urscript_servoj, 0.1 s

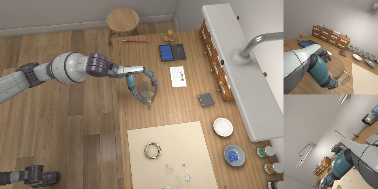R joints 67 52 -8 120 -107 43 -92, 757 -216 329, 26 96 -8, 96 -26 -4, 119, tips 21 -14 152, 30 130 154, 6 130 155. L joints 61 49 -9 107 45 -61 76, 848 375 95, 45 -61 -65, -80 -60 1, 84, tips 21 -7 153, 30 -111 155, 6 -111 154. Torso joints 278. Camera 774 -3 871, 6 42 -91, 99 -13 0
servoj([1.1664, 0.9013, -0.1396, 2.0936, -1.8731, 0.7552, -1.6138]) # right
rq_move(0) # right
set_thumb([0.021, -0.014, 0.152]) # right
set_index([0.030, 0.130, 0.154]) # right
set_middle([0.006, 0.130, 0.155]) # right
servoj([1.0693, 0.8607, -0.1602, 1.8734, 0.7858, -1.0628, 1.3291]) # left
rq_move(76) # left
set_thumb([0.021, -0.007, 0.153]) # left
set_index([0.030, -0.111, 0.155]) # left
set_middle([0.006, -0.111, 0.154]) # left
set_torso([0.278])

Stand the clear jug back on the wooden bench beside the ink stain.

servoj([1.0569, 0.8571, -0.1604, 1.8711, 0.7776, -1.0503, 1.3260]) # left
rq_move(107) # left
set_thumb([0.023, -0.035, 0.151]) # left
set_index([0.029, -0.093, 0.155]) # left
set_middle([0.006, -0.101, 0.153]) # left
